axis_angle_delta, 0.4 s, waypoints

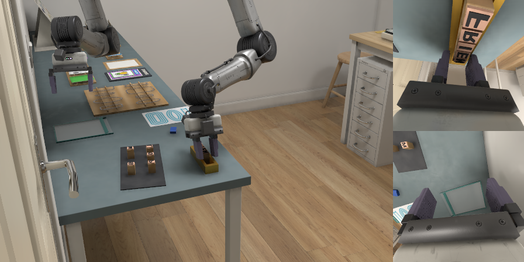R 313 -158 191, 30 8 -95, 33 -94 2, 94. L 400 252 43, 30 16 -94, -45 89 0, 32. Base. Camera 1545 415 650, -89 -15 -42, -15 99 -2

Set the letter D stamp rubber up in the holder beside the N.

right position: 0.0 0.1 0.0; rotation: 0.74 0.35 -0.57 0.4
left position: 0.0 0.0 2.5; rotation: -0.44 0.85 0.30 0.3
base: 0.0 0.0 0.0
